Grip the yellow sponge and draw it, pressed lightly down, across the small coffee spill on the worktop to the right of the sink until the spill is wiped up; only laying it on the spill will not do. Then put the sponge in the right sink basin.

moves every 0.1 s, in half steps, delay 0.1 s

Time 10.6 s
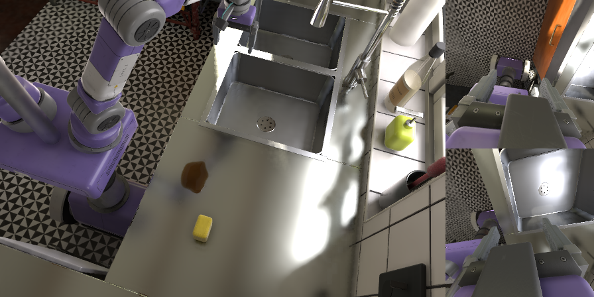C561 R516669432500600500595500470094e463600380 L431660477500600500595500470094e367604439

hold
R499502493
R497504480
R493506455
R488508430
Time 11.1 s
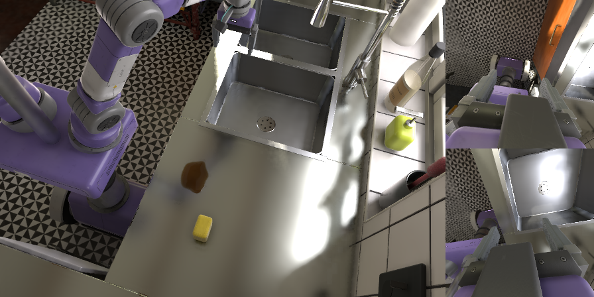C561 R515669429500600500595500470094e462600379 L431660477500600500595500470094e367604439

R485512410
R485516398
R485516394
R485516394
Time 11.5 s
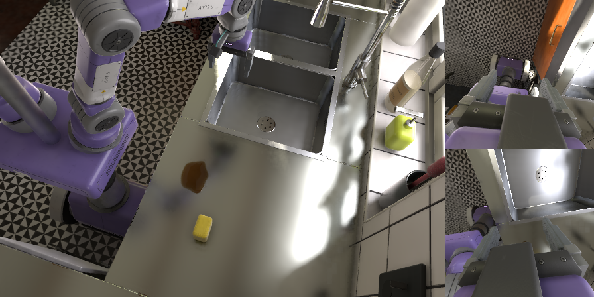C561 R512672409500600500595500470094e453596369 L431660477500600500595500470094e367604439

R483514393
R483516393
R485516394
R485516394
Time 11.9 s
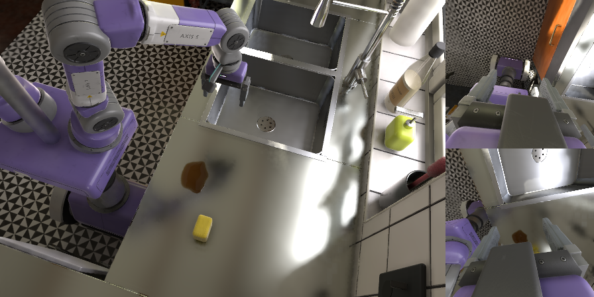C561 R509676386500600500595500470094e443594361 L431660477500600500595500470094e367604439

R486514392
R484514391
R483516393
R483520393
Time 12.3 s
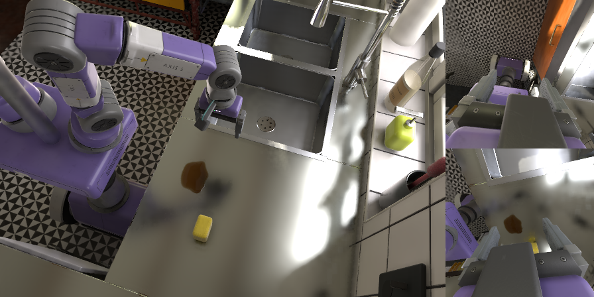C561 R505679362500600501595500470094e436594356 L431660477500600500595500470094e367604439

R485522394
R485524394
R484528396e515502501
R485532398
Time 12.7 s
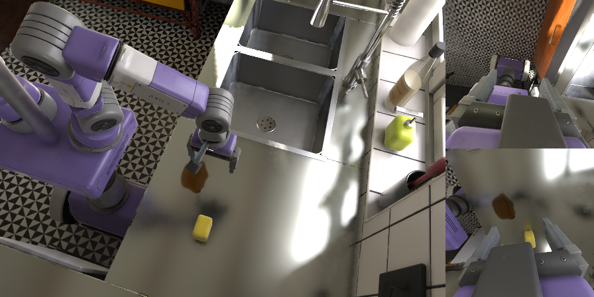C561 R502684339500600501595500470094e434595353 L431660477500600500595500470094e367604439

R486534404
R489534412
R490528431
R494518453
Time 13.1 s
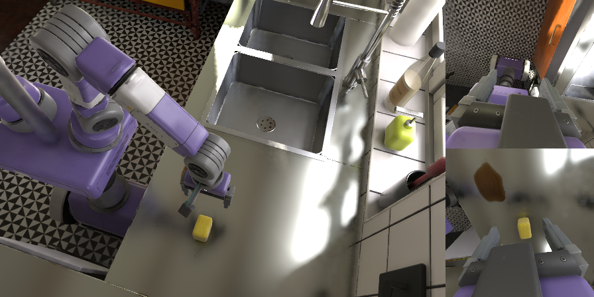C561 R498692319500600501595500470094e442596354 L431660477500600500595500470094e367604439

R497508476
R499502490
hold
hold
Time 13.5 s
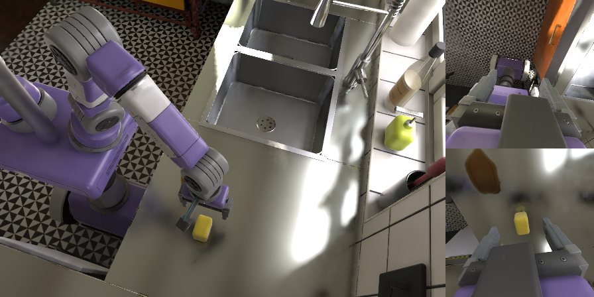C561 R498693315500600500595500470094e447597355 L431660477500600500595500470094e367604439

hold
hold
R498510495500500500470
R497518489
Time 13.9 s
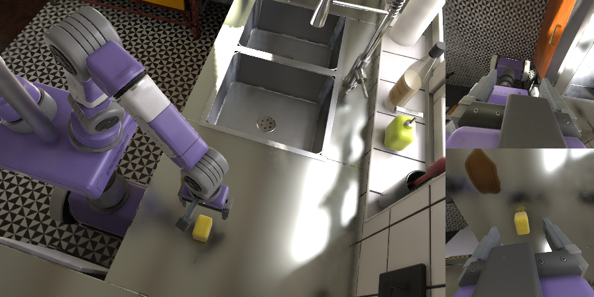C561 R498693315500600500595500470094e447597355 L431660477500600500595500470094e367604439

R498526483
R495530479
R495532477
R493540476
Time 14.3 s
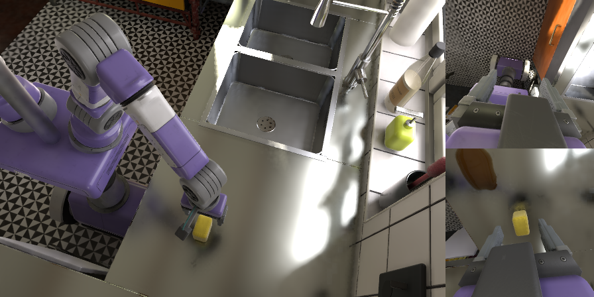C561 R497699311500600500595500470070e451599353 L431660477500600500595500470094e367604439

R495548479
R497550485
R497550489
R498542495
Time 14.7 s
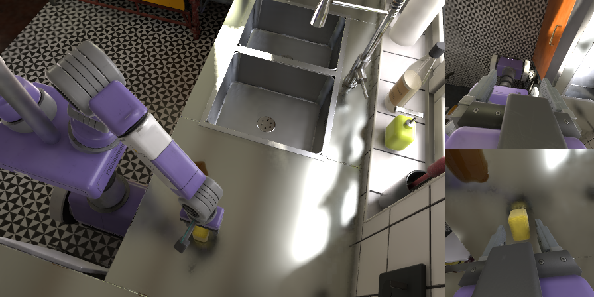C561 R496709307500600500595500470064e448603341 L431660477500600500595500470094e367604439

R498530499
R499518502
hold
hold
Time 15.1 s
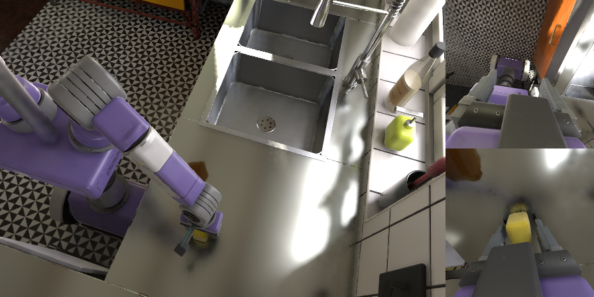C561 R496715307500600500595500470064e449606336 L431660477500600500595500470094e367604439

R500498500500500500462
hold
hold
hold
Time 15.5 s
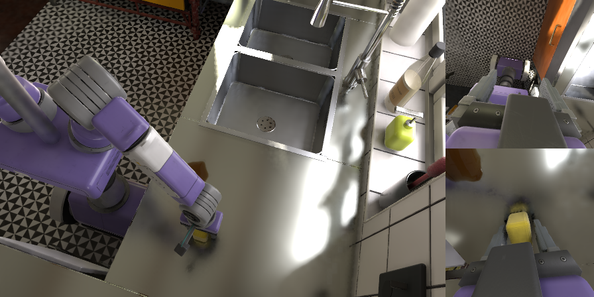C561 R496715307500600500595500470051e449606336 L431660477500600500595500470094e367604439

hold
hold
hold
hold
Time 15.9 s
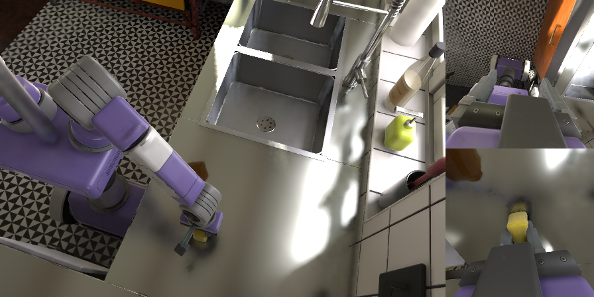C561 R496715307500600500595500470029e449606336 L431660477500600500595500470094e367604439

R502494505500500500497
R503484515
R506476535
R508474557
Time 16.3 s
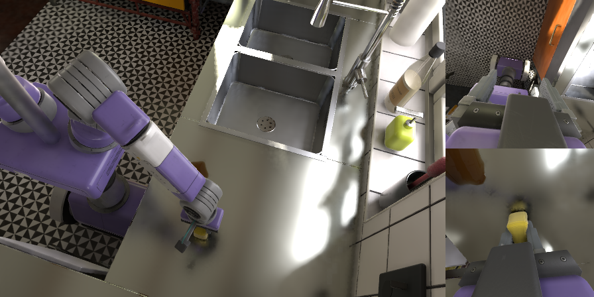C561 R496713309500600500595500470028e449605338 L431660477500600500595500470094e367604439

R511482576
R512494586e527478583
R511510584
R509518571
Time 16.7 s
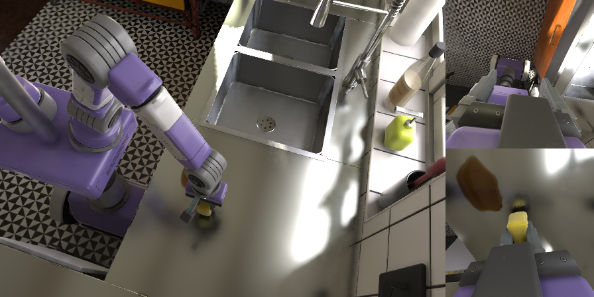C561 R498710326500600500595500470028e453599353 L431660477500600500595500470094e367604439

R505516549
R504512527
R504508514
hold
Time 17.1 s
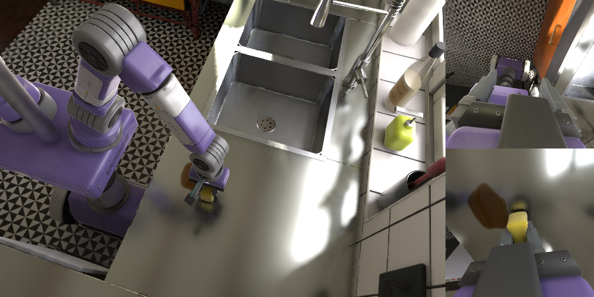C561 R500713335500600500595500470028e456599360 L431660477500600500595500470094e367604439

R500500500
hold
hold
R497508501
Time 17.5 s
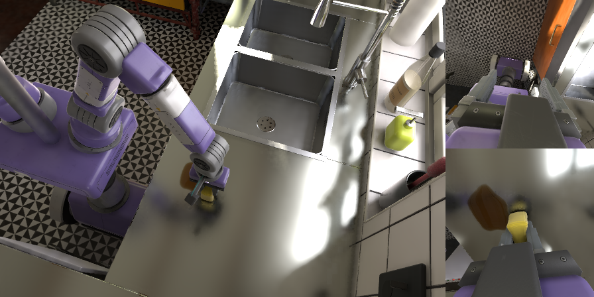C561 R500714335500600500595500470028e456599359 L431660477500600500595500470094e367604439

R495516502
R484514505
R474508506e498494520
R467506510e491492516
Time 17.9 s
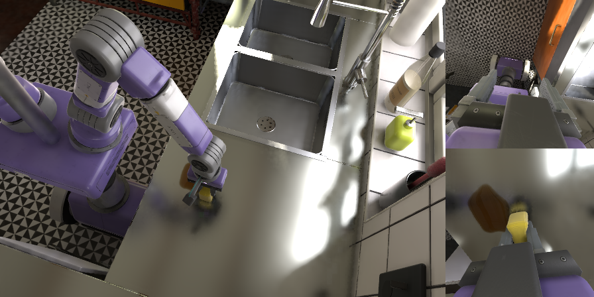C561 R498716336500600500595500470028e455599357 L431660477500600500595500470094e367604439

R467504510e481492501
R468502508
R469502511
R466502513
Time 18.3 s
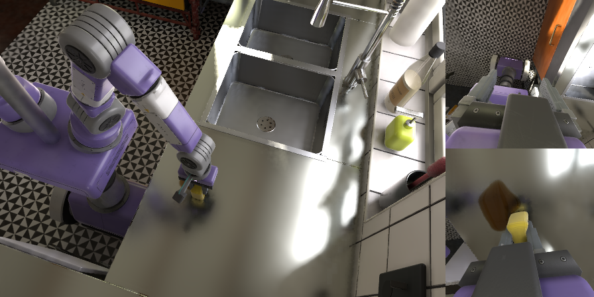C561 R492716337501600500595499470028e452598357 L431660477500600500595500470094e367604439

R452500517
R438500521
R440502522
R453502527
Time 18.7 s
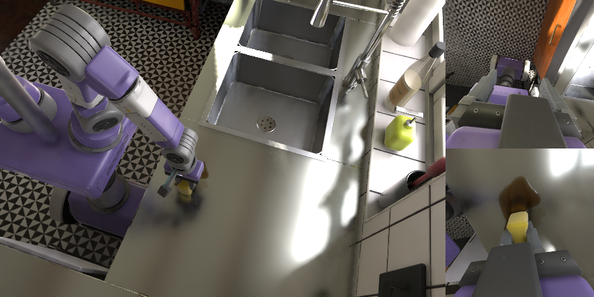C561 R481716341501600500595499470028e442596354 L431660477500600500595500470094e367604439

R483502539
R510502544
R533504532
R550502513
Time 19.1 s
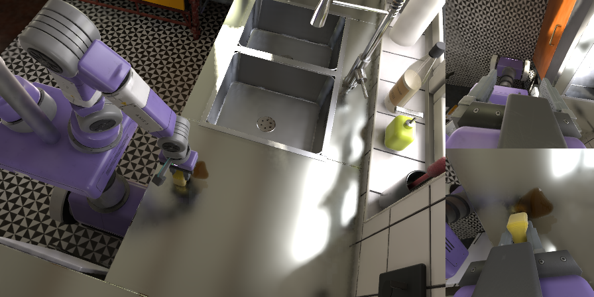C561 R480716349500600500595500470028e438595355 L431660477500600500595500470094e367604439

R562502495
R568502485
R565502485
R557502497
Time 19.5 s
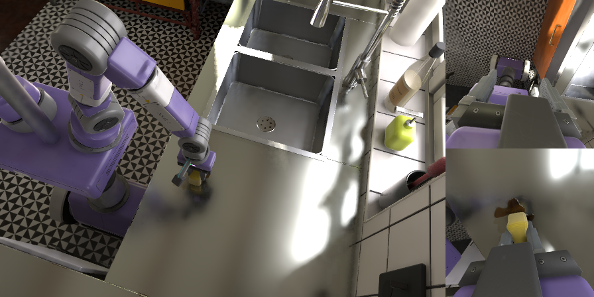C561 R492716347500600500595501470028e448596358 L431660477500600500595500470094e367604439

R541502520
R524502540
R499502543
R473502538
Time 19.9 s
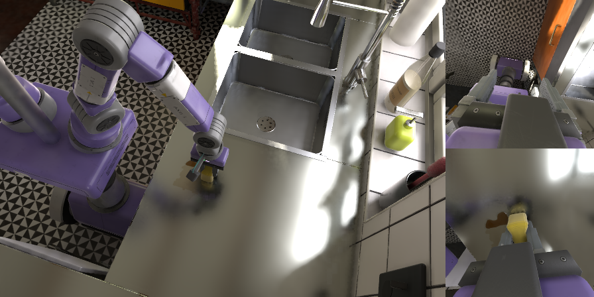C561 R499716352500600500595500470028e455598363 L431660477500600500595500470094e367604439

R450502530
R436502525
R437502520
R447498519
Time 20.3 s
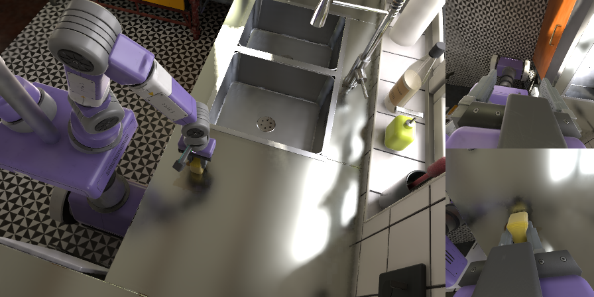C561 R489716358501600500595499470028e447596358 L431660477500600500595500470094e367604439

R470484518
R489470517
R500466513
R501472510
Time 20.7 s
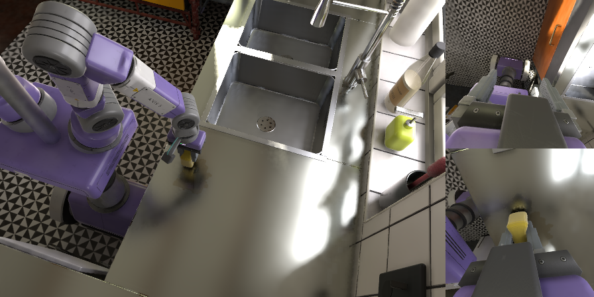C561 R484711362500600500595500470028e438595354 L431660477500600500595500470094e367604439

R502486505
hold
hold
hold
